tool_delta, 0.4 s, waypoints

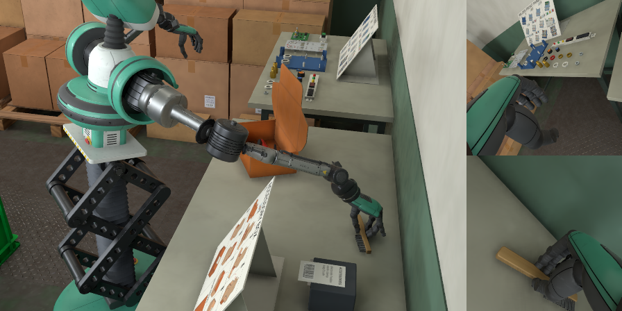R 412 978 1292, 4 100 -5, 100 -4 -2, 12, tips 16 25 124, 23 52 126, 4 52 125, -13 52 122, -28 89 109. L -156 718 2117, 15 98 9, -82 18 -54, 47, tips 15 -16 124, 21 -78 125, 4 -78 125, -12 -78 122, -28 -80 109. Base. Camera 993, 1 49 87, 100 -2 0

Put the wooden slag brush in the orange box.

R499501480500500500488t502532488i496482491m501492496r501496498l501500500 L501500500500500500499t500500500i500500501m500500500r500500500l500500500 B500500500
